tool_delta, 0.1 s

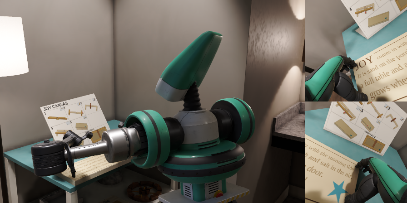R -163 635 1529, -10 99 -7, -70 -2 72, 85, tips 15 -3 124, 21 97 126, 4 98 125, -12 97 122, -28 97 106. L -382 635 1279, 5 99 10, 79 2 -61, 84, tips 16 3 124, 21 -96 125, 4 -97 125, -13 -96 122, -28 -97 106. Base. Camera 676, 0 23 97, 100 -1 0

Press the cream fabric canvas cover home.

R500500504503500500503t499498500i500502500m501499502r500502500l500502499 L500501504497500501504t499502500i500498500m502498502r500497500l500499499 B500500500
